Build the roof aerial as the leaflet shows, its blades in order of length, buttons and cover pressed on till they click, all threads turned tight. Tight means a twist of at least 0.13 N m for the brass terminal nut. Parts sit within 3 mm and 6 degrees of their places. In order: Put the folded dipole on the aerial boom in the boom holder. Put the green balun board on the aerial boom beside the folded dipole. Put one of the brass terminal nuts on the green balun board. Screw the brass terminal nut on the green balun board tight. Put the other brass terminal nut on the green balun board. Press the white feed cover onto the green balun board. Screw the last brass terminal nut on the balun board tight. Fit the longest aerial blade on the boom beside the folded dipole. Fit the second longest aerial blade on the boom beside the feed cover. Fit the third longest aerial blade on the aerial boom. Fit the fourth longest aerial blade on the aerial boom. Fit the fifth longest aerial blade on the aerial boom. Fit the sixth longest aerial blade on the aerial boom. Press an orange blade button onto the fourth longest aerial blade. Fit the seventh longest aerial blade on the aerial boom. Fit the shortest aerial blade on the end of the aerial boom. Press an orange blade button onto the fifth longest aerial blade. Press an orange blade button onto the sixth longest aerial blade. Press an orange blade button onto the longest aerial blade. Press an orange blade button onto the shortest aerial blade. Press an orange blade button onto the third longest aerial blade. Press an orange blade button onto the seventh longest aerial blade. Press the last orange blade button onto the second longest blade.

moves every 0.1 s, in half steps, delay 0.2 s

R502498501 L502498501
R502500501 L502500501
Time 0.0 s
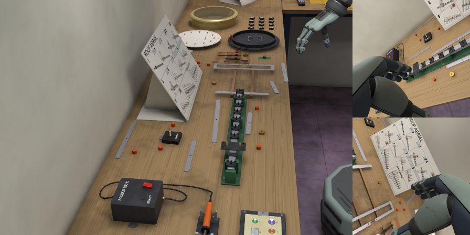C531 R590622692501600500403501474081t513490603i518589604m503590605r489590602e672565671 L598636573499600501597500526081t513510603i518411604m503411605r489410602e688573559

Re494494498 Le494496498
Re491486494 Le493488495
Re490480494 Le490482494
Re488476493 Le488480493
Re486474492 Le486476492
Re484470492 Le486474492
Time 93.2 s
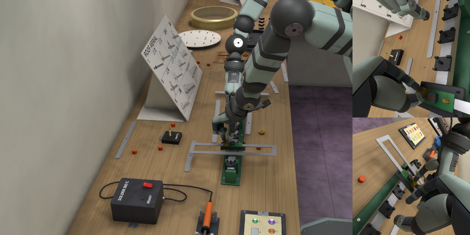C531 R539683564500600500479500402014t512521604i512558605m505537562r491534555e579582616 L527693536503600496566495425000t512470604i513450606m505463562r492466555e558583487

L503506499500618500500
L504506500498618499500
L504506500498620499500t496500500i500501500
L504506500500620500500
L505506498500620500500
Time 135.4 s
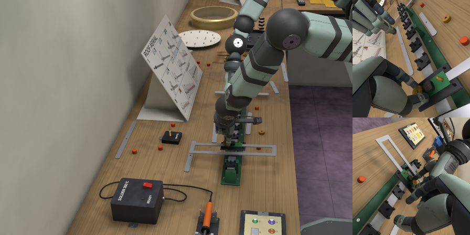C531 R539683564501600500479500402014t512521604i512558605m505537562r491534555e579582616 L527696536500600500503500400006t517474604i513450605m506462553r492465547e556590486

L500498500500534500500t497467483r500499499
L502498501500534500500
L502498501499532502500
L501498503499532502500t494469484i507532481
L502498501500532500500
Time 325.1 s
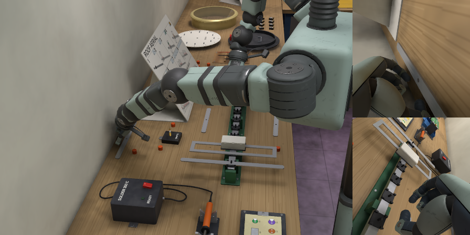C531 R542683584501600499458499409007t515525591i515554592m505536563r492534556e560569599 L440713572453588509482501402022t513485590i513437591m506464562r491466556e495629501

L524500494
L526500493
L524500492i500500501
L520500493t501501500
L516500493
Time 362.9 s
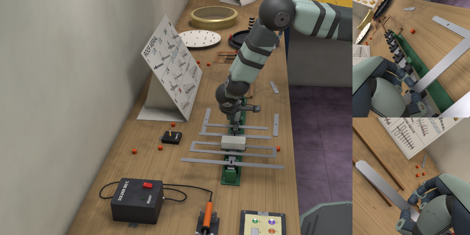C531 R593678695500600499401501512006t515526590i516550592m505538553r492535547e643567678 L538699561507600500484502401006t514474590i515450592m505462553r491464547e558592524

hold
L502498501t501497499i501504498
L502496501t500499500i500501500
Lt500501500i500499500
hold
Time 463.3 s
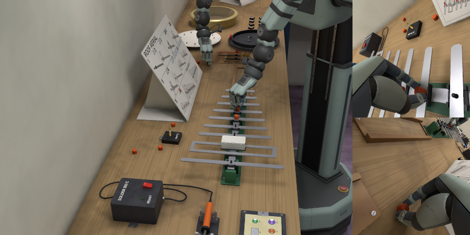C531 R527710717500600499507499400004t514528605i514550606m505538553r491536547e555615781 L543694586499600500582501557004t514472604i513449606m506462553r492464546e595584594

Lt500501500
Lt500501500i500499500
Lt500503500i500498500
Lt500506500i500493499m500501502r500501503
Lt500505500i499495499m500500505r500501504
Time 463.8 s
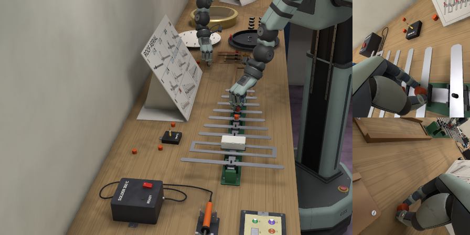C531 R527710717500600499507499400004t514528605i514550606m505538553r491536547e555615781 L543694586499600500582501557007t513474604i513447606m506462553r492464546e595584594

Lt500503500m500500505r500500505
Lm499500505r500501505
L502496501m499500504r500501504
L502494501i500501500m500501503r500501503
L503490499i500501500m500501503r500501502
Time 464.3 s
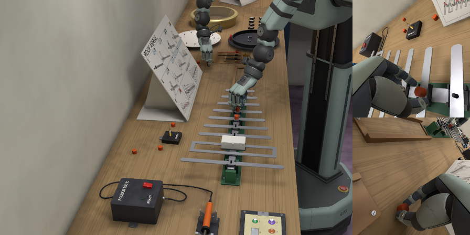C531 R527710717500600499507499400004t514528605i514550606m505538553r491536547e555615781 L543694586499600500582501557014t513479604i513442605m506463558r492465552e595584594

L503486499m500500502
L499484497r500500501
L494486493
L487490489
L484498485
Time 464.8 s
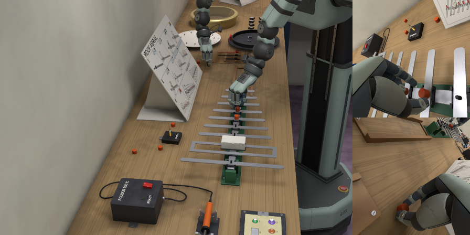C531 R527710717500600499507499400004t514528605i514550606m505538553r491536547e555615781 L542692586499600500582501557014t513479604i513442605m505463562r492466555e596582594

L489504489
L496508494
L501510498
L503510499
L504512501
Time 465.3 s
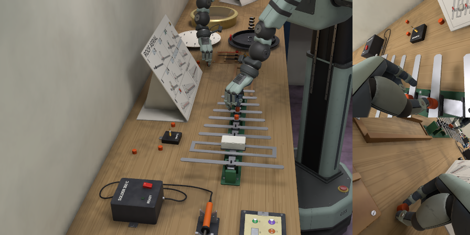C531 R527710717500600499507499400004t514528605i514550606m505538553r491536547e555615781 L539691583499600500582501557014t513479604i513442605m505463562r492466556e596583594

L506516502t500499500
L506520500
L504526500
L507530498t501500501
L509532499
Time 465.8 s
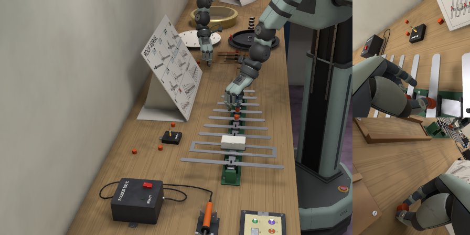C531 R527710717500600499507499400004t514528605i514550606m505538553r491536547e555615781 L539692584499600500582501557014t512479604i513442605m505463562r492466556e595584594

L507534498t502500501
hold
L507534498
Lt502500502
Lt503501502
hold
R498498495 L507532498
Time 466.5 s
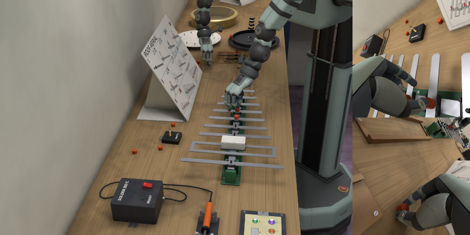C531 R528710717500600499507499400004t514528605i514550606m505538553r491536547e555615781 L539692584499600501582501557013t512478604i513442605m505463562r492466556e595585593

R498488495 L506514500
R499476497 L507492498t503501501
R501458498 L514464497
R504440500 L527438496t500501500
R510420497 L558444495t498500499
R511410483500498500500 L580468488
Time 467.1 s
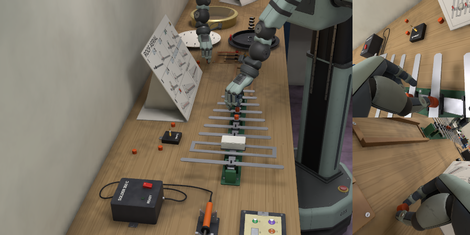C531 R527705716500600499507499400004t514528605i514550606m505538553r491536547e558614783 L540690583500600501582500557014t515479605i513442605m505463562r492466556e597581594

R512420442500494500500 L577488485
R515442403501492498500 L560498485
R515470379501492498500 L539504489501500498500
R519490370500492500500 L524506494
R523498370500492500500 L512504498
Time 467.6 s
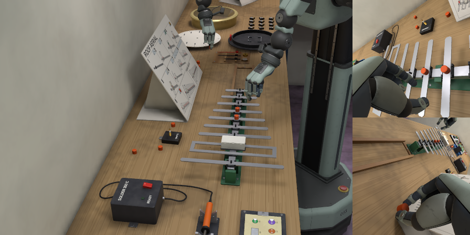C531 R530685705500600499511499401004t514528605i514550606m505538553r491536547e558614783 L557681580499600500582501557014t513479604i513442605m505463562r492466556e608571589

R525498372499492502500
R525498370499492502500e408518384
R524498368500492500500e420518376
R524498368500492500500e434514369
R523498371499492502500e451508369
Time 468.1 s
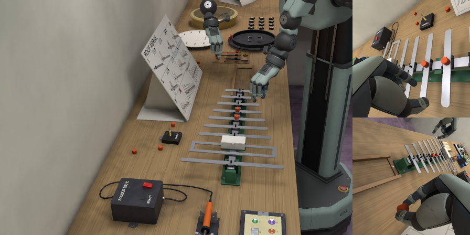C531 R534684670500600500518500402004t514528605i514550606m505538553r491536547e531617759 L559682580500600500582500557014t513479604i513442605m505463562r492466556e609571588

R523498370499492502500e465508366 L504500501
R525498370500492500500e480508361
R525498372498492499500e494506362
R525498372497492501500e507506367
R522502384499492502500
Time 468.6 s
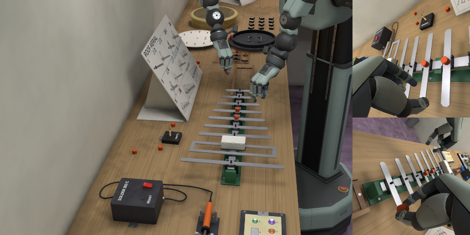C531 R540684634501600500526500403004t514528605i514550606m505538553r491536547e519620722 L559683580500600500582500557014t513479604i513442605m505463562r492466556e609571588

R521508397500494500500
R517518419500496500500
R513524439497496501500
R508528464
R504524484500498500500
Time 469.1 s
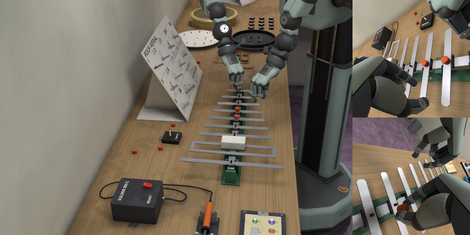C531 R545686604501600501532500405004t514528605i514550606m505538553r491536547e523621692 L560683579500600500582500557014t513479604i513442605m505463562r492466556e609571588

R501514496
hold
hold
hold
hold
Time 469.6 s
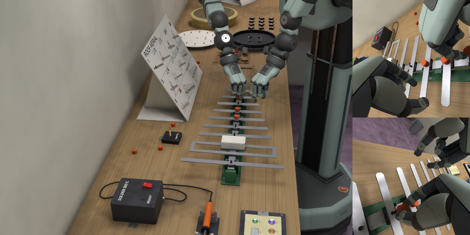C531 R546691599501600500533500406004t514528605i514550606m505538553r491536547e526623686 L560683579500600500582500557014t513479604i513442605m505463562r492466556e609571588

hold
R500498506
L500498504
hold
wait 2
R501502503 L500500500
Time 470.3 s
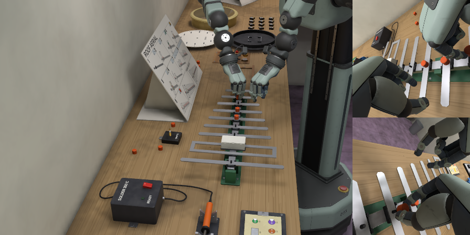C531 R546691599501600500533500406004t514528605i514550606m505538553r491536547e526623687 L559683580500600500582500557014t513479604i513442605m505463562r492466556e609571588

R501506503
R501508503497500501500
R503508503
R503508503
R501508503
R502508501e504516495
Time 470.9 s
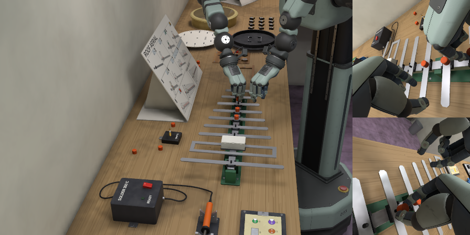C531 R546693599500600499533499406004t514528605i514550606m505538553r491536547e526624687 L559683580500600500582500557014t513479604i513442605m505463562r492466556e609571588

R502508501e503514497
R501510503
R501508503
R501506503
hold
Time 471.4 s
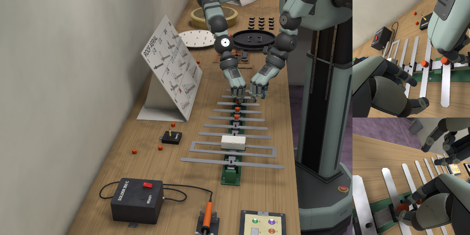C531 R546696599500600499533499406003t514528605i514550606m505538553r491536547e526626687 L559683579500600500582500557014t513479604i513442605m505463562r492466556e609571588

hold
hold
Rt500505499i500494499
Rt500501500i500501500
Rt500499500
Ri500501500
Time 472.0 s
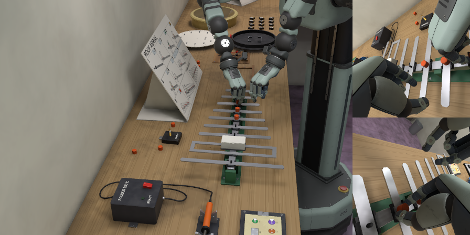C531 R546696599500600499533499406004t513528605i514550606m505538553r491536547e526627687 L559683580500600500582500557014t513479604i513442605m505463562r492466556e609571588

Ri500501500
Rt500499500i500502500
Rt500495500i499507500m500500501
Rt500492499i499510499m500500502r500499504
R501500503t500495499i499510499m500499506
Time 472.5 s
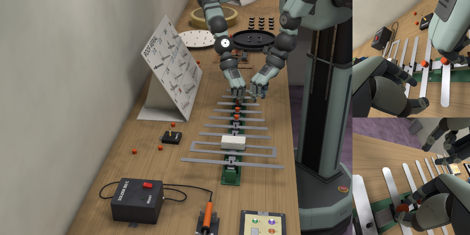C531 R546696599500600499533499406006t513526605i514551606m505538553r491536547e526627687 L559683580500600500582500557014t513479604i513442605m505463562r492466556e609571588

Rt499499500i499506500m500499503r500499505
Ri500499500m500500505r501499504
Rm500500505r501499504
hold
R501496503m500500502
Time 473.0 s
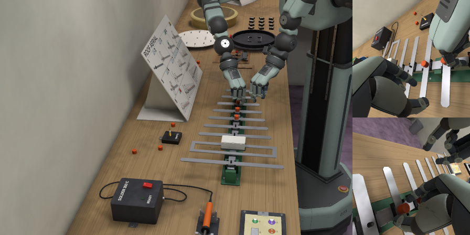C531 R546696599500600499533499406016t513520605i512560605m506537558r491534553e526627687 L559683579500600500582500557014t513479604i513442605m505463562r492466556e609571588

R501492503m500500501
R502488501
R503484499
R504480495
R506484490
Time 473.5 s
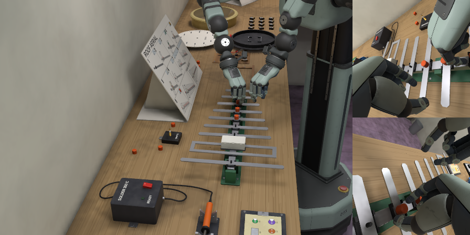C531 R546695599500600499533499406014t512521605i513558605m506537562r492534555e526626687 L559683580500600500582500557014t513479604i513442605m505463562r492466556e609571588

R509492482
R509500482
R506506490
R503508497
R502508501
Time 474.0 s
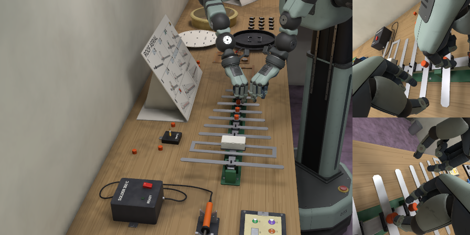C531 R547692596500600499533499406014t512521605i513558605m506537562r492534555e527624684 L559683580500600500582500557014t513479604i513442605m505463562r492466556e609571588

R500514504
R500518504
R500522504t501501499
R500526506
R500530506
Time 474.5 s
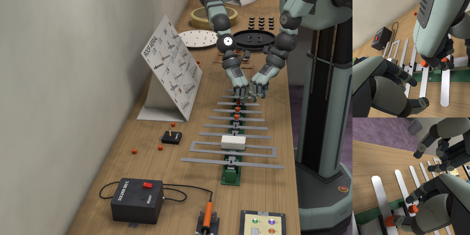C531 R547693595500600499533499406015t512521605i513558605m506537562r492534555e528624683 L559682580499600500582500557014t513479604i513442605m505463562r492466556e609571588

R500532506
R500532506
Rt500501501 L501500498
R500532504501500498500
Rt500501502
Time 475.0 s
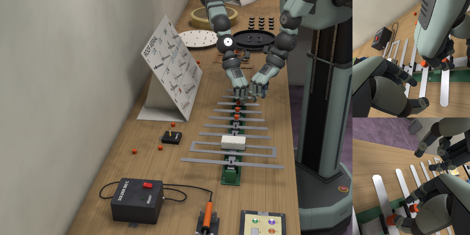C531 R547693595500600499533499406015t513521603i513558605m506537562r492534555e528625682 L559682580499600500582500557014t513479604i513442605m505463562r492466556e609571588

Rt500502502
hold
hold
R500536506
R500538506
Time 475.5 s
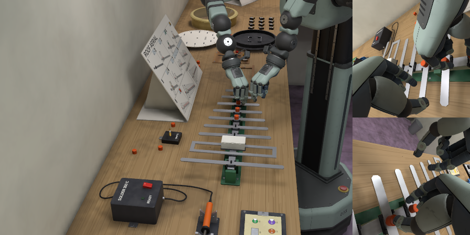C531 R547693595500600499533499406015t513520604i513558605m506537562r492534555e528624682 L560682580499600500582500557014t513479604i513442605m505463562r492466556e609571588

R501540509t500503501
R501542509
hold
Rt499502500
hold
Rt499502500
hold
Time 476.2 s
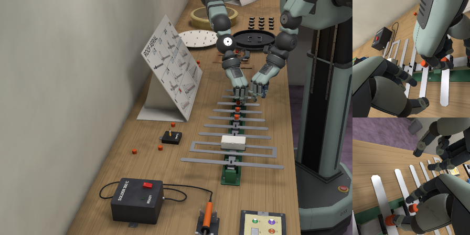C531 R547693595500600500533499406014t513521605i513558605m506537562r492534555e529624682 L560682580499600500582501557014t513479604i513442605m505463562r492466556e609571588

hold
R502520507 L496486494
R501496509e494506510 L492470493
R503466514t499501500 L484458485
R508440529t499499499 L474454479
R514446557t500498499 L459464469
R517468578 L443482458
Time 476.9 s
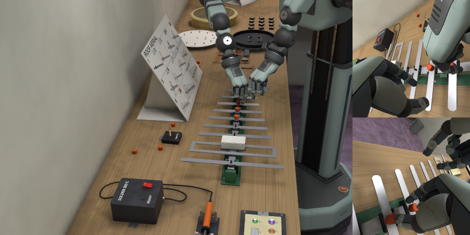C531 R547691596501600501533500406012t512523605i513558605m506537562r492534555e527623684 L557677577500600500582500557014t513479604i513442605m505463562r492466556e612567589

R514486574500500500500 L437504452
R509496559e486504546 L444524456
R506502539e492508531 L461538468
R506504522e497506514 L479540481
R506502511e499506508 L493532491
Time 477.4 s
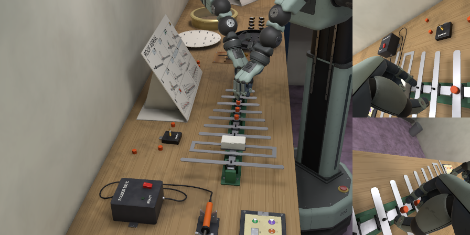C531 R550682613500600499533499406014t512521604i513558605m506537562r492534555e521620699 L543675567500600500582500557014t513479604i513442605m505463562r492466556e608572588

L497522497
L500512500
hold
hold
hold
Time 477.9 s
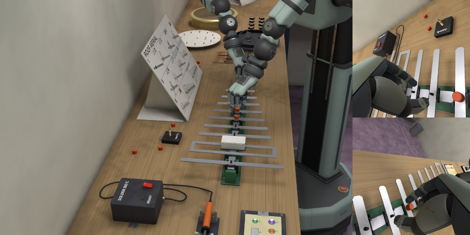C531 R551683616501600500533499406014t512521604i513558605m506537562r492534555e521621702 L539682564500600500582500557014t513479604i513442605m505463562r492466556e604579586

B501502497
B504506487
B508512472
B512519458
B515524447
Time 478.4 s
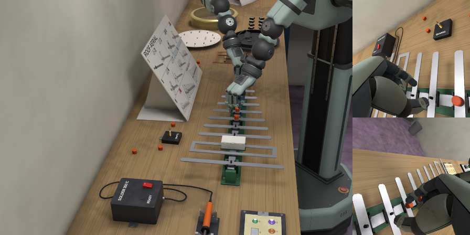C531 R549683616501600500530499405014t512521604i513558605m506537562r492534555e521621702 L537682565499600500584501555014t513479604i513442605m505463562r492466556e603579585

B518527438
B521530431
B522532428
B521532428
B520530431
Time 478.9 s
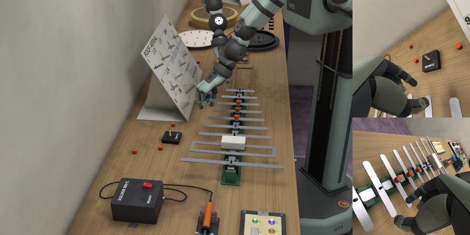C531 R537683619501600500511500401014t512521604i513558605m506537562r492534555e527621710 L515683571500600500593500537014t513479604i513442605m505463562r492466556e582579579

B519527437
B516523446
B512519457
B508513470
B504507485
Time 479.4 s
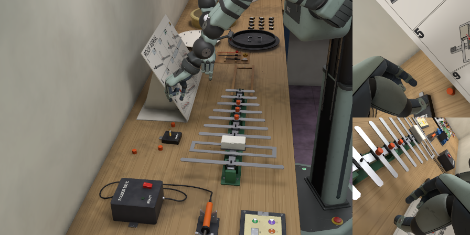C531 R522683628501600500485500401014t512521604i513558605m506537562r492534555e536621718 L488683587500600500599500512014t513479604i513442605m505463562r492466556e557579577

hold
hold
hold
hold
hold
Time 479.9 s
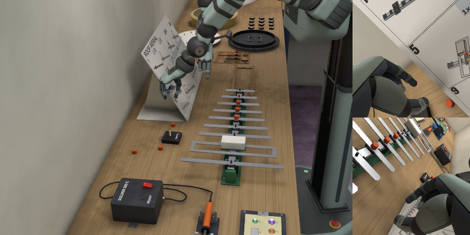C531 R521683629500600499481499402014t512521604i513558605m506537562r492534555e538621719 L485682590500600500600500508014t513479604i513442605m505463562r492466556e552579577

hold
hold
hold
R508500518500502500500 L505512498
R511504539 L507528494
